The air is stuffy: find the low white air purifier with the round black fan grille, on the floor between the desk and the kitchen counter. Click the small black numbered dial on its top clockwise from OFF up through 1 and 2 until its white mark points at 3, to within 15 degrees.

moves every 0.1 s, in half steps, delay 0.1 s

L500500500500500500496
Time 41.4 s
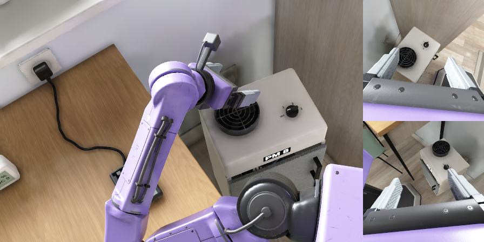C560 R573705373422562507506496600094e684669320 L494706388549573548570499429094e436711298

L501500508500496500500
L506500521500488500495
L510500539498478500500
L515502558498468500496
L520504571498458500500
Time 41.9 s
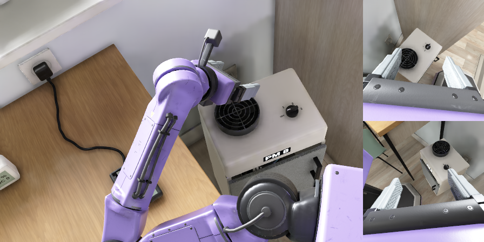C560 R573705373422562507506496600094e684669320 L495707392546573550575499434081e435709300

L525508577500452500496
L529512580500450500500
L531514580500448500495
L533518580500448500500
L533522578500446500496
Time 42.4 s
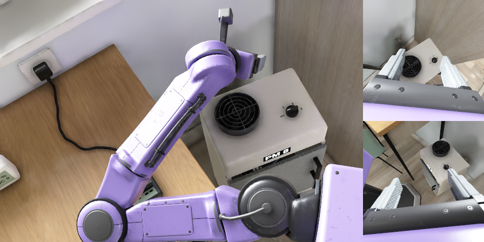C560 R573705373422562507506496600094e684669320 L500709408527574561592498462072e431699315

L536530575500448500500
L536534569500446500500
L539542563500448500500
L540548555500446500500
L541556545500448500500
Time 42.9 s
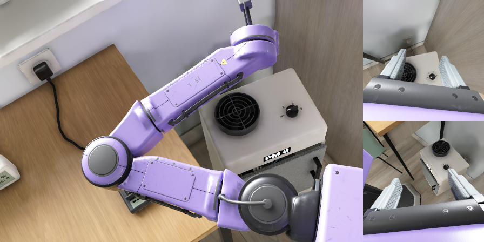C560 R573705373422562507506496600094e684669320 L508717423501575566600498501068e436688344

L542560535500448500500
L541566525500448502500
L541570515500448502500
L538574504500448502500e580496592
L537576494500448500500
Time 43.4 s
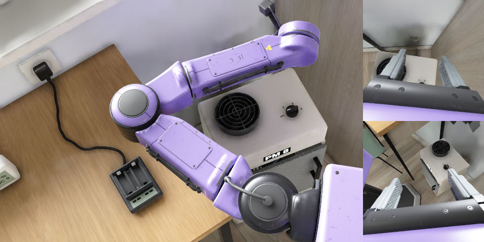C560 R573705373422562507506496600094e684669320 L515728428479575562594498533068e447684362

L534576486500448500500
L533576480500448500500
L531576473498448500500
L530576467498448500500e585500552
L528576463498446498500e583506546
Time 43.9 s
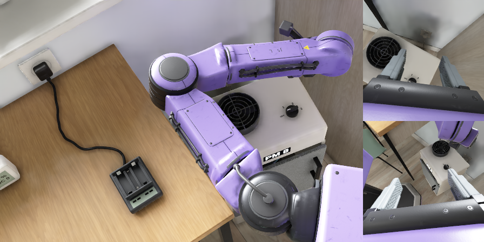C560 R573705373422562507506496600094e684669320 L522744425458576550576499565068e464684377

L527576459498446500500e580508539
L525574455500448500500e579510533
L526574453498448500500
L523568454500452500500
L521560458498456498500
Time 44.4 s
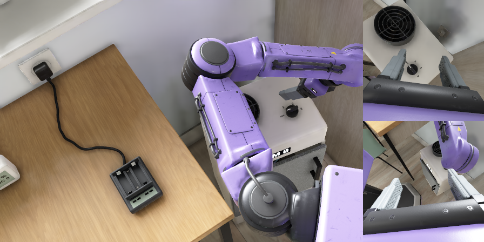C560 R573705373422562507506496600094e684670319 L527760416443576531547500588068e480686385

L516550464498464500500
L514538469498472498500
L508526479500482500500
L505514489500490500500
L500504496500496500500
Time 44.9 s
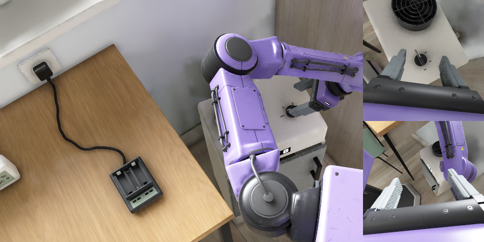C560 R573705373422562507506496600094e684670319 L530768410438576517527500596068e491687388

L500500500
hold
L500500500
L500502500500500500484
L496514502
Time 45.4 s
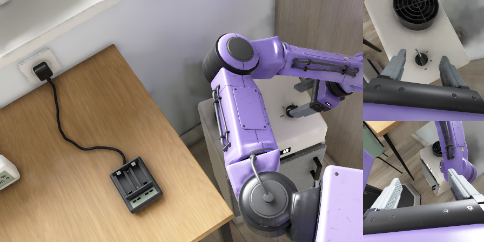C560 R573705373422562507506496600094e684670319 L530769410438576517526500597064e491687388

L490528503
L485542504
L481550504
Re500500500 L483548504e490534499
L486540502
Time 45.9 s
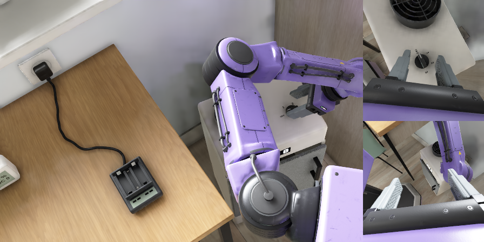C560 R573705373422562507506496600094e684670319 L528775410438576516526500597052e491691388

L490528503
L494518501
hold
hold
hold
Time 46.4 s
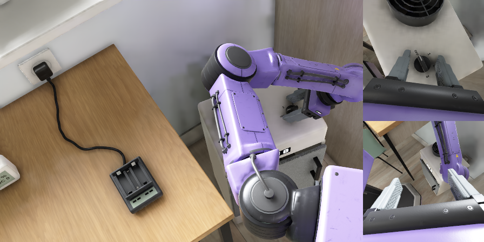C560 R573705373422562507506496600094e684670319 L526780411438576517526500597052e490695388

L500500500500500498460
L500500500500500498460
L500500500500500500460
L500500500500500500467
hold
hold
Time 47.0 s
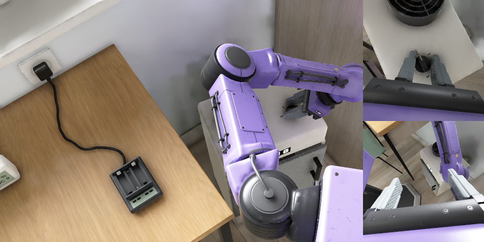C560 R573705373422562507506496600094e684670319 L526780411438577517526500597033e490695388

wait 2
L500500502500512500500
L500500502500524500500
L502500504500538500500e476506495
L502500504500546500500
L502500504500550500500
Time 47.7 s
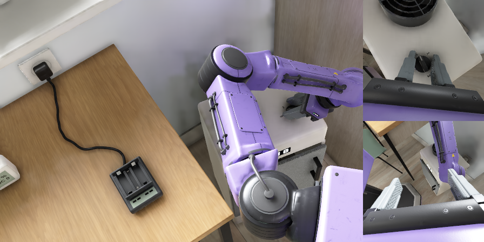C560 R573705373422562507506496600094e684670319 L526780411441577525539500592033e488695387

L502500504500552500500e457512487
L502500504500552500500
L504500504500554500500
L504500502500554500500
L504500502500554500500
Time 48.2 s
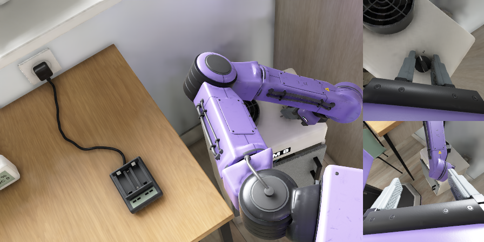C560 R573705373422562507506496600094e684669320 L527780412454577544569500572033e480697385

L504500502500552500500e450502480
L504500502500552500500
L504500502500552500500
L504500502500552498500
L504500500500552498500
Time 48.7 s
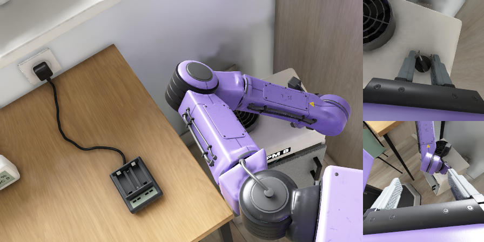C560 R573705373422562507506496600094e684670319 L528780413473577558591501542033e471697381

L504500500500552498500e444496465
L504500500500552500500
L504500500500554500500
L504500500500554500500
L504500498500554500500
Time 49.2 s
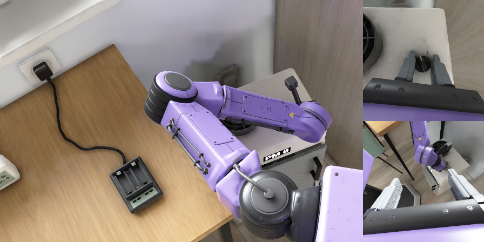C560 R573705373422562507506496600094e684670319 L529780413496577564600501506033e460695375

L504500498500552498500
L504500498500552498500
L504500498500552498500
L504500498500552500500
L504500498498552500500e461492457
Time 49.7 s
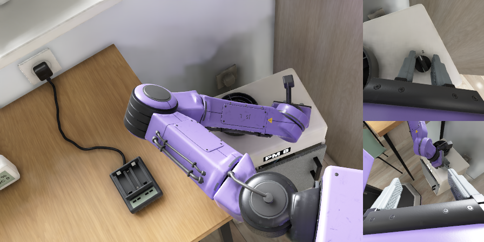C560 R573705373422562507506496600094e684670319 L530780413522576561594501466033e449692365

L502500498498552500500
L502500496498552500500
L502500496500552498500
L502500496500552498500
L502500496498552500500
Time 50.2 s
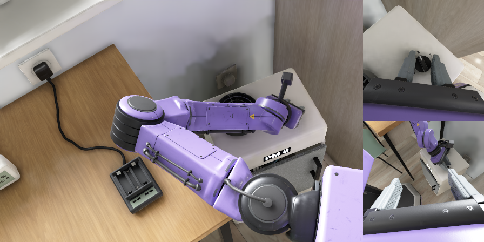C560 R573705373422562507506496600094e684670319 L531780412540577550578501437033e445691360

L503500494498552500500
L503500494498552500500
L503500494500552500500
L502500496500552500500
L500500496500552500500
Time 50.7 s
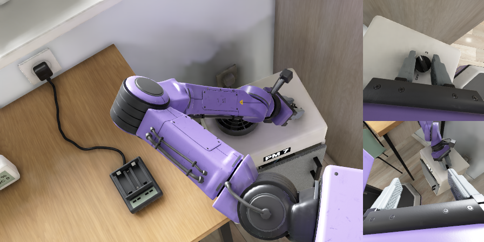C560 R572705373422562507506496600094e684670319 L531780412556576532549500413033e449680363

L500500496500552502500
L500500496500552502500
L500500496500552502500
L498500496500552502500e584472538
L498500496500552502500
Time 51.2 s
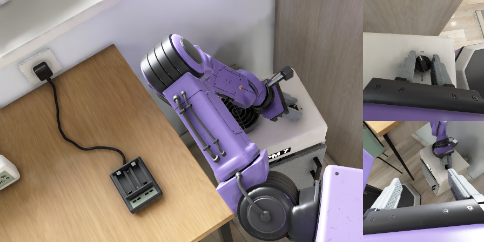C560 R573705373422562507506496600094e684670319 L532780410564576509514500401033e466666373

L498500496500552502500e583488534
L498500496502552502500
L498500496502546502500e566498524
L498500498502538502500
L498500498502524502500e541502513
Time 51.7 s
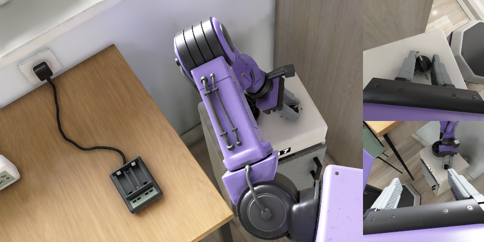C560 R573705373422562507506496600094e683670319 L532780410563576487479500402033e481664380

L498500500
hold
hold
L498500500500504500500
hold
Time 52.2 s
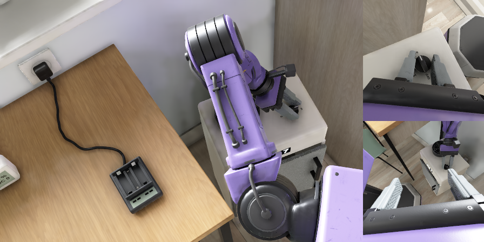C560 R573705373422562507506496600094e683670319 L532780409562577483473500404033e486664381

hold
hold
hold
hold
hold
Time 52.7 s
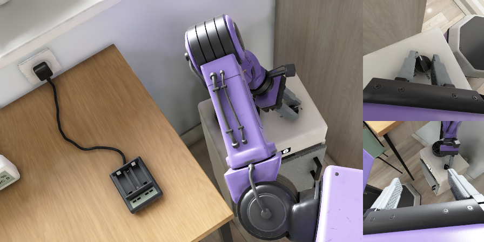C560 R573705373422562507506496600094e684670319 L532780409562576482473500404033e486664381

hold
hold
hold
hold
L498500500500504502519
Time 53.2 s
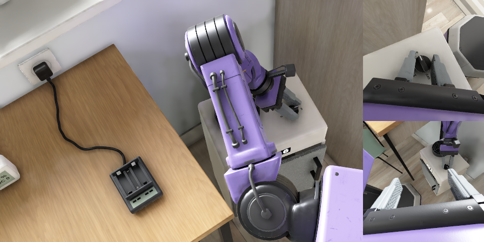C560 R573705373422562507506496600094e684670319 L532780409562576482473500404033e486664381

hold
hold
hold
L500500500500500500528
L498486502
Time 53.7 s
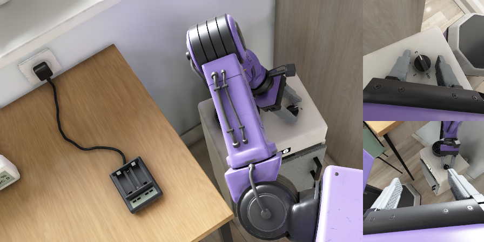C560 R573705373422562507506496600094e684670319 L531780409561577481471500404066e486664381

L492468503
L492438503
L492412503e520430468
L504388500e529414455
L516376498e534408446
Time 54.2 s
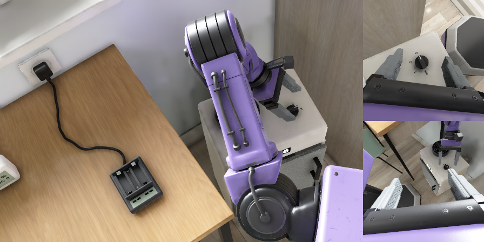C560 R573705373422562507506496600094e684670319 L530770410561577482471500404080e486658378

L527384495
L529402493
L523434495
hold
L506486499
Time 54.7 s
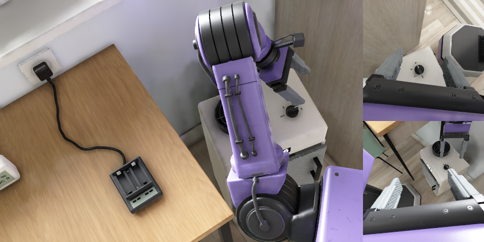C560 R573705373422562507506496600094e684670319 L534750409561577482472500404080e492642368

hold
hold
hold
hold
hold
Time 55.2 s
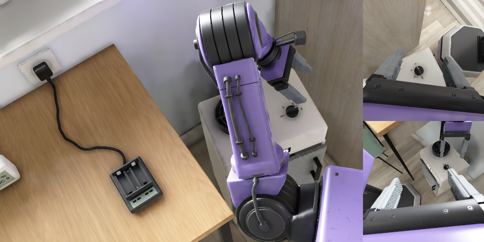C560 R573705373422562507506496600094e684670319 L535749409561577481471500404080e493641367

hold
hold
hold
hold
hold
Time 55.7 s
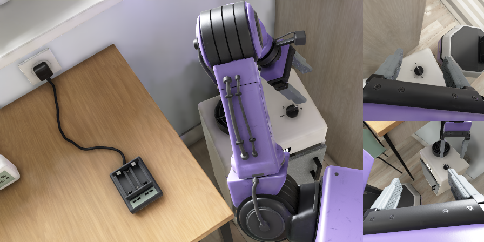C560 R573705373422562507506496600094e684670319 L535749409561577481471500404080e493641367

hold
hold
hold
hold
hold
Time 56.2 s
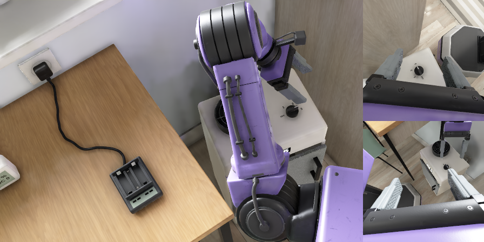C560 R573705373422562507506496600094e684670319 L535749409561577481471500404080e493641367

hold
hold
hold
hold
hold
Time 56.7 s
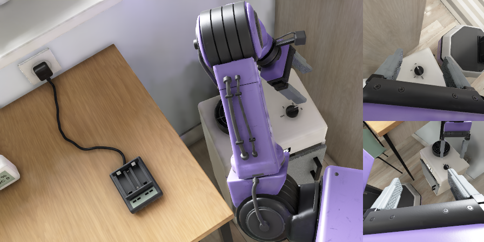C560 R573705373422562507506496600094e684670319 L535749409561577481471500404080e493641367

hold
hold
hold
hold
hold
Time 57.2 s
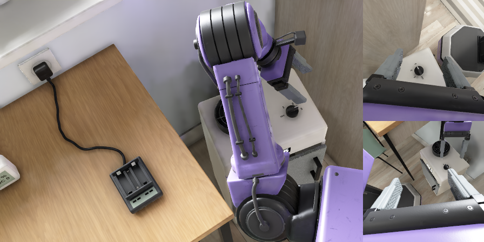C560 R573705373422562507506496600094e684670319 L535749409561577481471500404080e493641367

done
